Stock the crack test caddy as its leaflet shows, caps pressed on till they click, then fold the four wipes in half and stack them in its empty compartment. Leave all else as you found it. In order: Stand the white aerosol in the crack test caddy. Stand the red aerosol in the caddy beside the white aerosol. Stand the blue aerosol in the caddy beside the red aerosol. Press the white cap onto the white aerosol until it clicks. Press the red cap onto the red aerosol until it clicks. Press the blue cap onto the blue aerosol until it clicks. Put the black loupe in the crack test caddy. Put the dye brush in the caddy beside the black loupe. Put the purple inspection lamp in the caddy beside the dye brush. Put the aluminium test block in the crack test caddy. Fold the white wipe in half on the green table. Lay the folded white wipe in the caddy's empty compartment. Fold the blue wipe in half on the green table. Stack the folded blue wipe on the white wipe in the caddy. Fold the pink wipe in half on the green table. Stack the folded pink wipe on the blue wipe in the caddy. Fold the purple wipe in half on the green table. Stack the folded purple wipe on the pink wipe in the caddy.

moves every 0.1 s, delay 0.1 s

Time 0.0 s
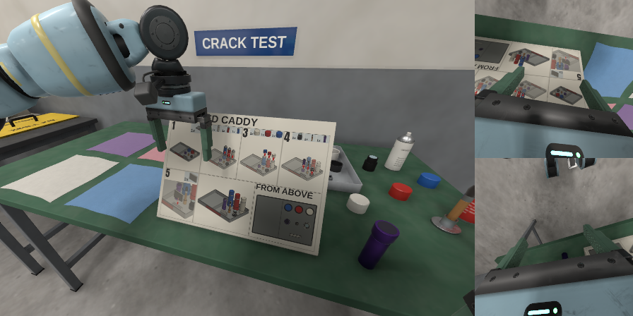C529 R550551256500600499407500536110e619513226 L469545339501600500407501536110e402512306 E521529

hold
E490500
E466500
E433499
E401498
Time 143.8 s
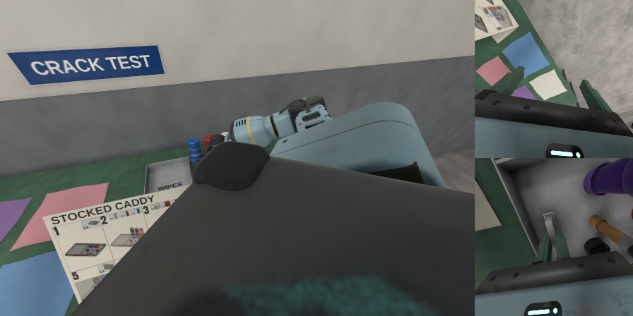C541 R481651376500600500469500595011e548560366 L355547228500600501454501411110e391526168 E437541

R500500500
R500499500
hold
hold
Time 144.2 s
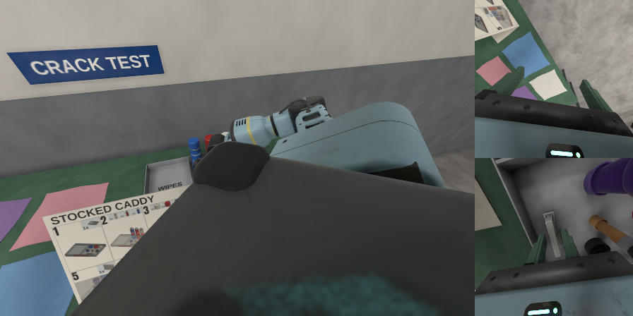C541 R481651376500600500469501595031e549560366 L355547228500600501454501411110e391526168 E437541

hold
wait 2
R500493500 L501501500500502500500
R500484500 L503502500500504500495e501498496
R500472500 L505504501500508500500e502495494
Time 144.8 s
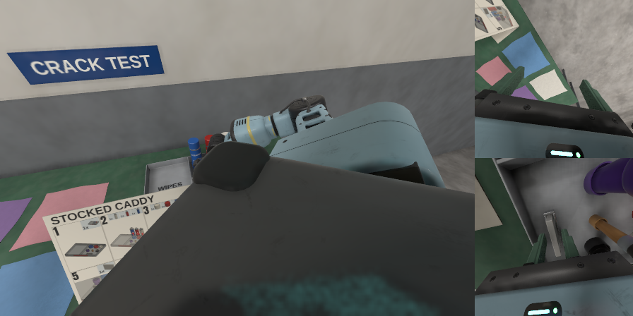C541 R481650376500600500469500595031e549560366 L355547228500600501453501411110e391526168 E437541

R500462500 L507505501500511500495e502494493
R500455500 L508506501500513500500e502494492
R500450500500500500500 L509508501500515500496e502495491
R499448499 L510508501500516500500e503494491
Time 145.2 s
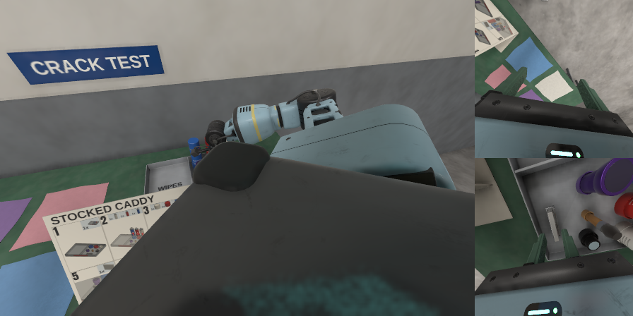C541 R481634376500600500469500595031e553554366 L358549228500600500441500419100e392523165 E437541

R497448497 L510508501500516500495e503494492
R494449495 L510508502500516500500e503494493
R491450492 L510509502500515499495e503495493
R488450491 L510507502500515499500e502498494
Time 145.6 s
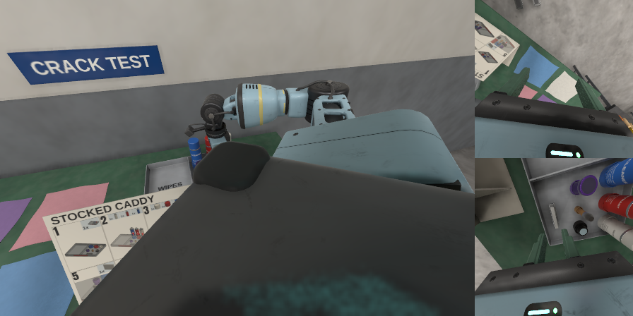C541 R480612375500600500469500595031e556549365 L362553229500600500423500436091e393521162 E437541

R488450491 L510508501500516500496
R488451491 L510509501500516500500
R487451490 L510508501500516500495
R483455484e473496506 L510508502500516500500
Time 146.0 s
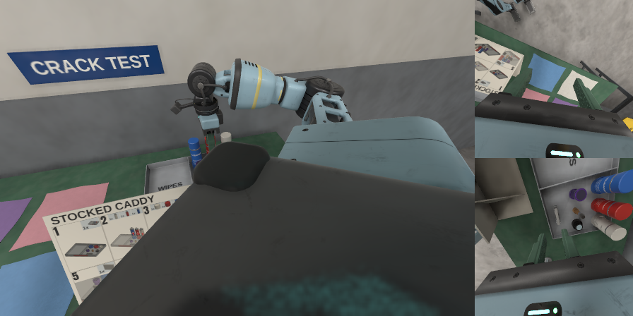C541 R475590371500600500469500595031e550549367 L367556230500600500410500456082e394521160 E437541

R479461478500498500503 L510508502500516500496
R475471472500491500500 L510508501500516500500
R472482467500485500504e463493504 L510510501500515499495
R469491462500483500500e465486502 L510508502500515499500
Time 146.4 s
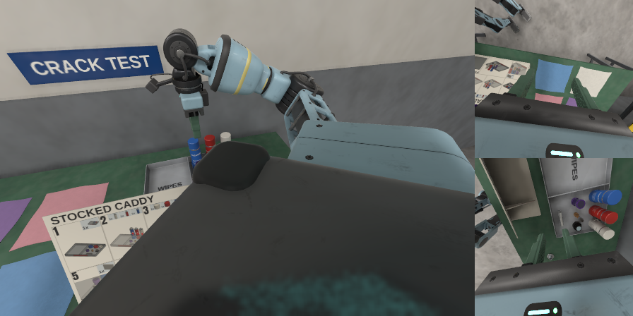C541 R466573362500600500463500593034e537547369 L371560230500600500402500479073e393524158 E437541

R468496460500483500503e463483499 L510508502500516500495
R468498459500483500500e463483497 L510506502500516501500
R468501459499483500503e461485495 L510509501500516500496
R467501458499483500500e460485493 L510509501500516499500
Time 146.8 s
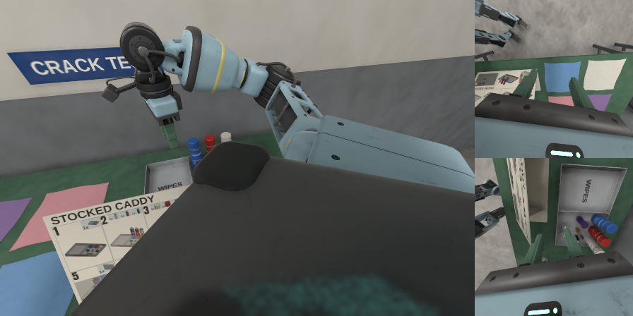C541 R454570347500600501443499582040e521541369 L375563231500600500400500500063e393525157 E437541

R467500458500484500504e459485490 L510508502500516500495
R467499459500484501500e458489487 L510508502500516500500
R468500460500484501500e457494484 L510508501500515500497
R471500463500485500500e460496483 L509507501500513500500
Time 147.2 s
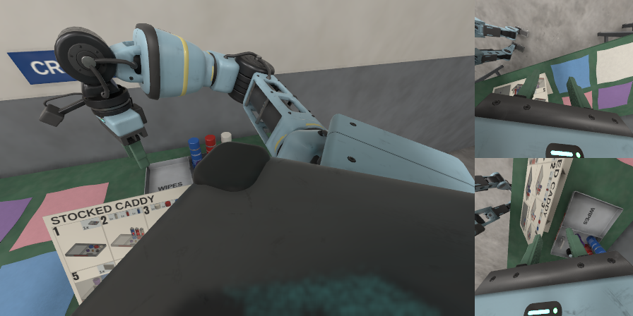C541 R439570327500600500423500563047e503535364 L380567232500600500404500527054e392527157 E437541

R475500467499487500503 L507506501500511500500
R481501476499490500500 L505505501500508499500
R488500485500494501500 L504502501500506500500
R495500493500497501500 L502501501
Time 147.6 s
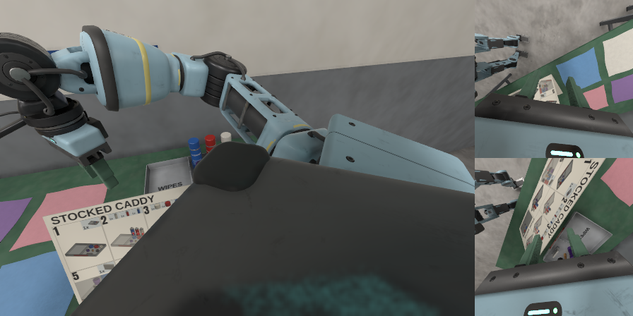C541 R428570313501600500412501547050e488533358 L383570232500600500410500543052e392529157 E437541

hold
hold
L500500500
hold
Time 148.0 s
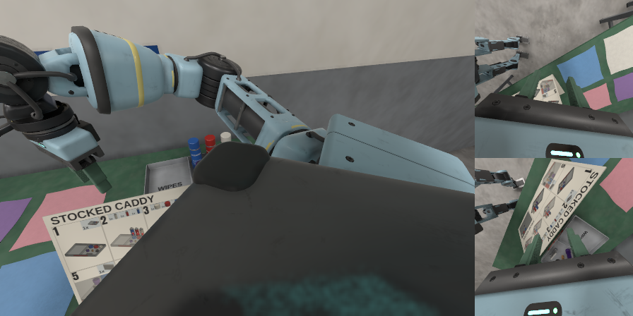C541 R426570311500600500411500545050e486533357 L383570232499600500411499545051e392529156 E437541

R500500500 B500501500
B501503499
B502505497
B503506495
B504508495
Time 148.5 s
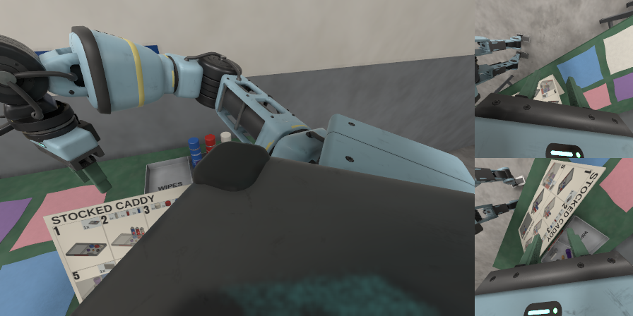C541 R426570311500600500411500545050e486533356 L384570232499600500411499545051e392529156 E437541

B504510494
B505512493
B505514491
B506516490
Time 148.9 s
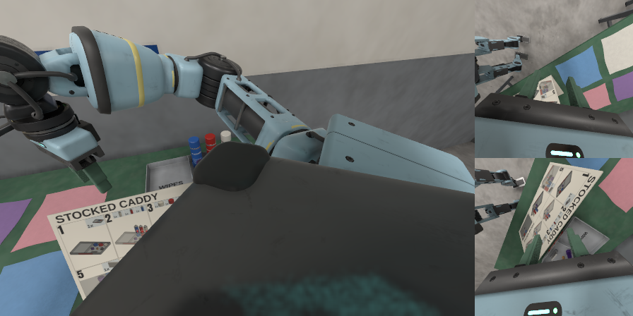C541 R426570311500600500411500545050e486533356 L384570232499600500411499545051e392529156 E437541

B507517489
B508518488
B509520487
B509522486
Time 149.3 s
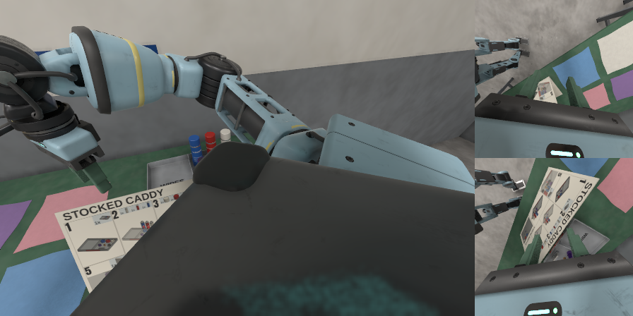C541 R426570311500600500411500545050e486533357 L384570232499600500411499545051e392529156 E437541

B510524486
B511526485
B511527483
B512528482
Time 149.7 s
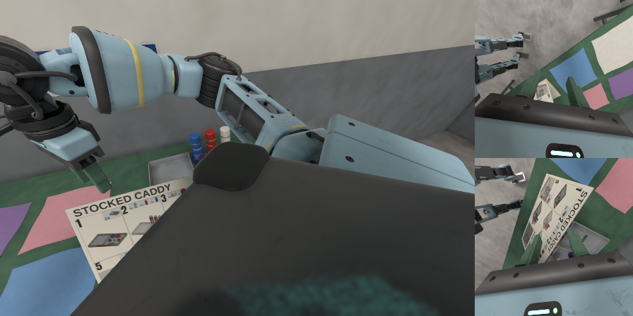C541 R426570311500600500411500545050e486533356 L384570232499600500411499545051e390529156 E437541

B512529482
B513530481
B514531480
B514533479
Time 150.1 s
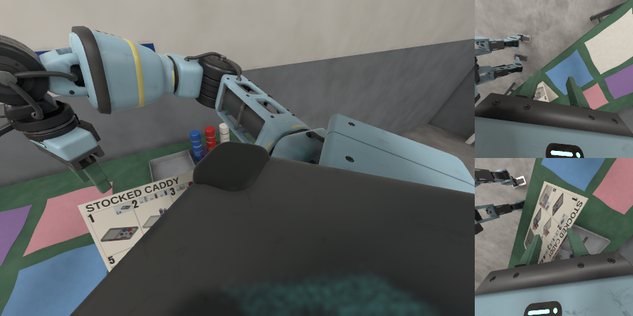C541 R426570311500600500411500545050e486533357 L384570232499600500411499545052e392529156 E437541

B514534479
B515535478
B516536478
B516537477
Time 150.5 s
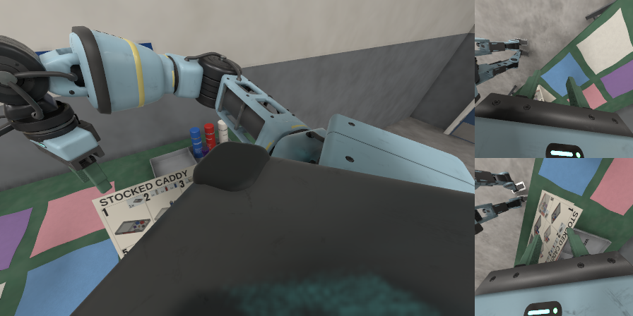C541 R426570311500600500411500545050e486533357 L384570232499600500411499545052e392529157 E437541

B516537476
B516538476
B516539476
B517539475
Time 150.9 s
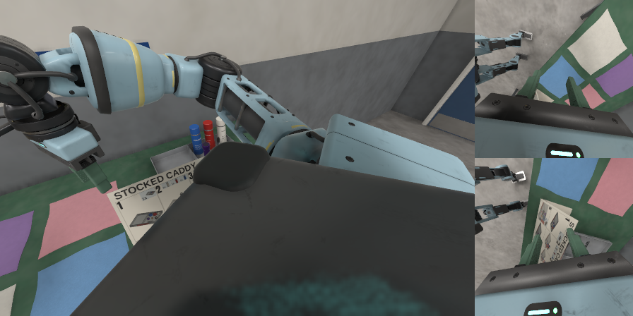C541 R426570311500600500411500545050e486533357 L384570232500600500411500545052e392529156 E437541

B517540475
B517540475
B518540475
B518540474
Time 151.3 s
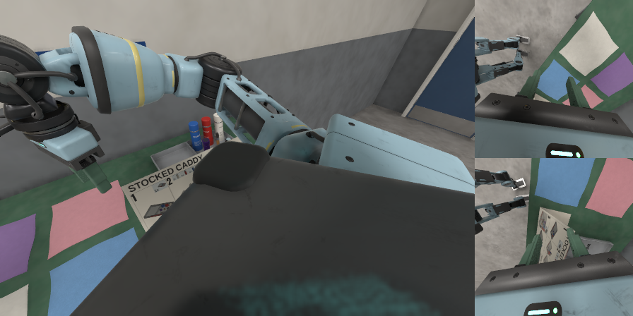C541 R426570311500600500411500545050e486533357 L384570232500600500411500545052e392529156 E437541

B517541474
B517541475
B518540475
B518540475
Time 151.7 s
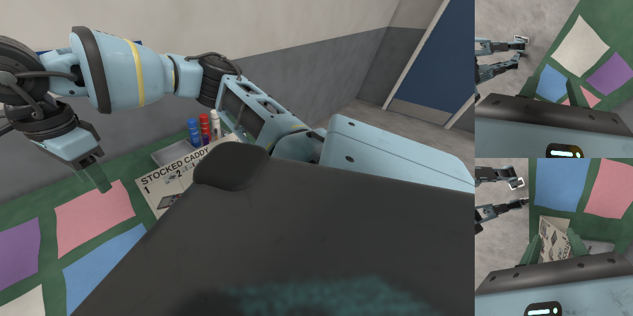C541 R426570311500600500411500545050e486533357 L384570232500600500411500545052e392529157 E437541

B517540474
B517540475
B517540475
B517539476
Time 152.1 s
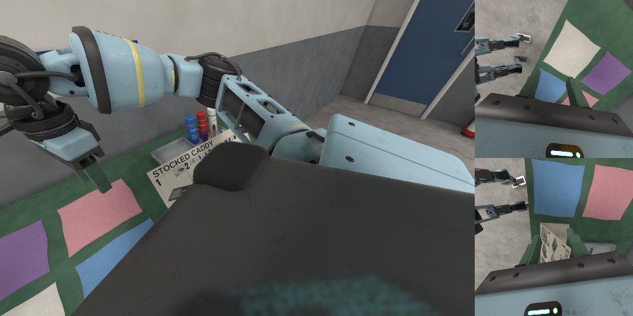C541 R426570311500600500411500545050e486533357 L384570232500600500411500545052e392529156 E437541

B516538476
B516537476
B516537477
B516536478
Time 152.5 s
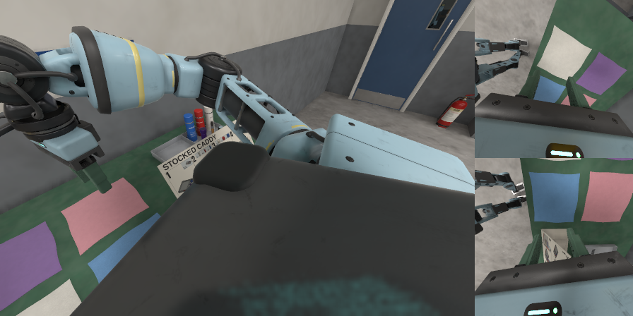C541 R426570311500600500411500545050e486533357 L384570232500600500411500545052e392529157 E437541

B515535478
B514534478
B514533479
B514532480
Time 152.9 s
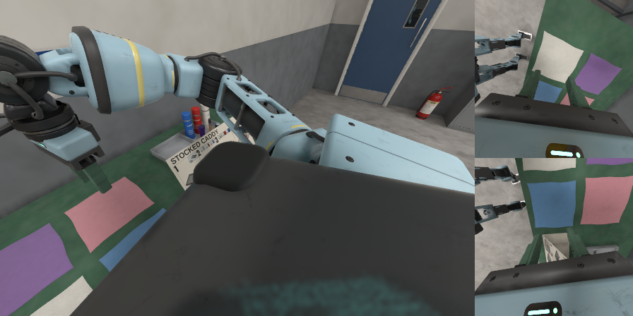C541 R426570311500600500411500545050e486533357 L384570232500600500411500545052e392529157 E437541

B513531481
B512530481
B512529482
B512527483
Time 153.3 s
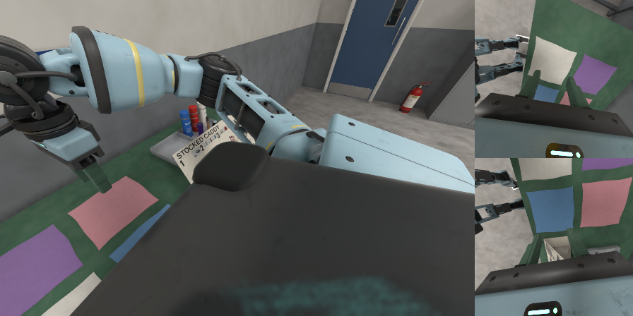C541 R426570311500600500411500545050e486533357 L384570232500600500411500545052e392529157 E437541

B511525484
B510524485
B509523486
B509521487
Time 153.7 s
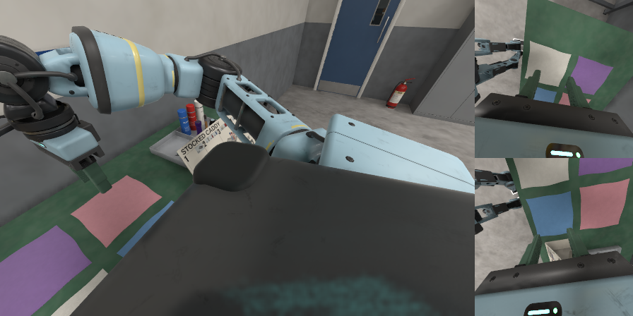C541 R426570311500600500411500545050e486533356 L384570232500600500411500545051e392529156 E437541

B508519488
B507517489
B507516490
B506515491
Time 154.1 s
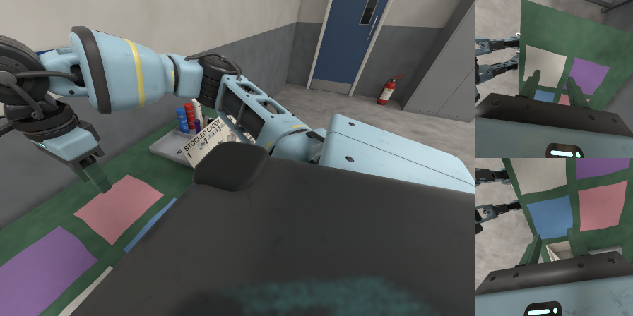C541 R426570311500600500411500545050e486533357 L384570232500600500411500545051e392529157 E437541

B505513492
B504510493
B504508495
B503507496
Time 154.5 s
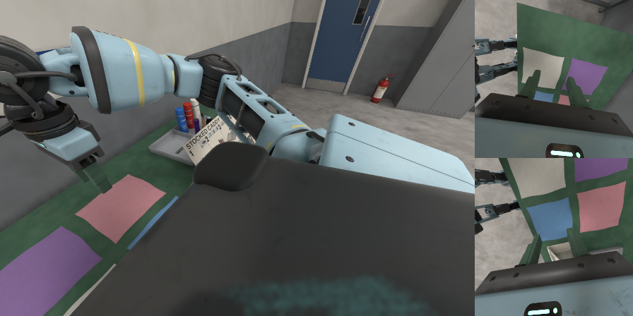C541 R426570311500600500411500545050e486533357 L384570232500600500411500545051e392529157 E437541

B502505497
B501503498
hold
hold
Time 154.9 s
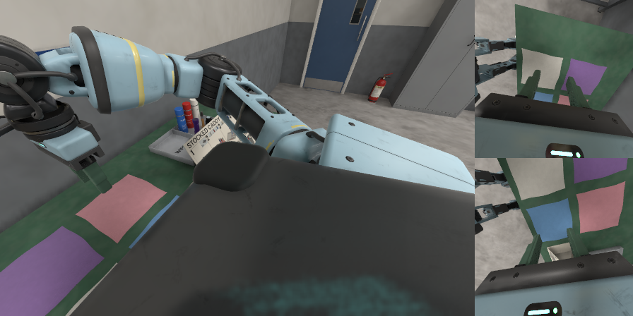C541 R426570311500600500411500545050e486533357 L384570232500600500411500545051e392529157 E437541

hold
hold
hold
E501500
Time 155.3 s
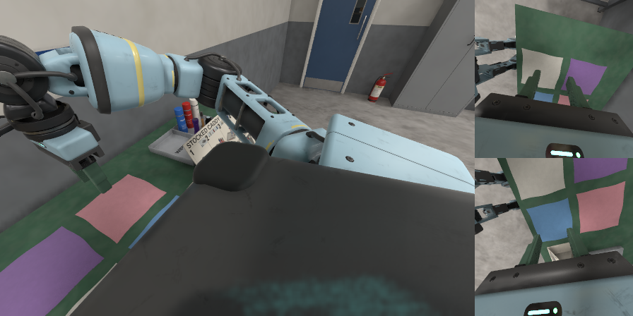C541 R426570311500600500411500545050e486533356 L384570232499600500411499545051e392529156 E437541

E514501
E540502
E574505
E606507
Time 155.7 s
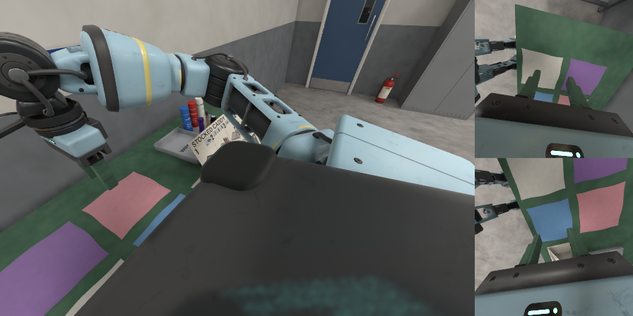C541 R431570315500600500413500550050e493533357 L384570239499600500413499550051e388529162 E440542

E630509
E643510
E642510
E629509
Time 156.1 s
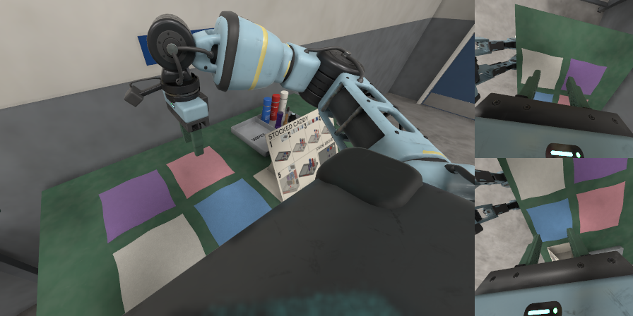C543 R480569338500600500448500585050e555533344 L402569293500600500448499585051e369528225 E469544

E603508
E569505
hold
hold
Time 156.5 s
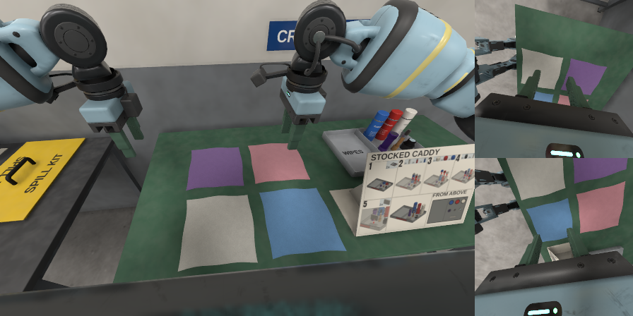C545 R532569334500600500494500600050e601532305 L442569332500600501494499600051e381528287 E497546

hold
hold
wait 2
R500501500 L500501500
R498507499 L502507499
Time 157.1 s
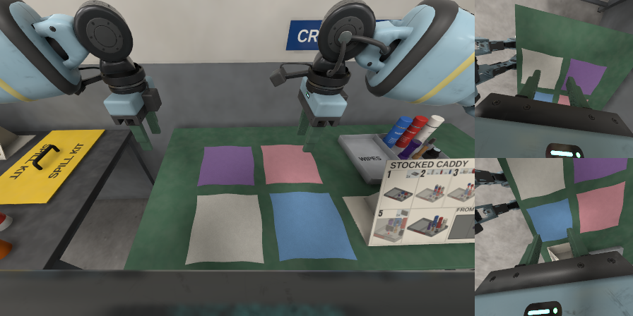C545 R537569332500600500499500600050e605532300 L448569335500600501499499600051e384528293 E500546

R495515498 L504515497
R491527496 L506527494
R488537495 L508537492
R486546493 L510546491
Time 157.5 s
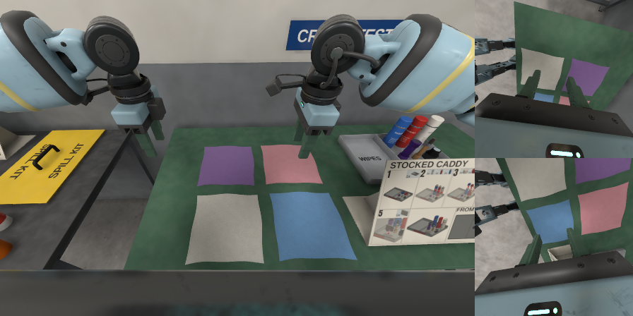C545 R535575332500600500499500600050e604535300 L449575333500600501499499600051e383531293 E500546

R485549493 L512549491e502519504
R485551493 L512551490e504519505
R485550493 L512550490
R484551492500499500500 L512552489
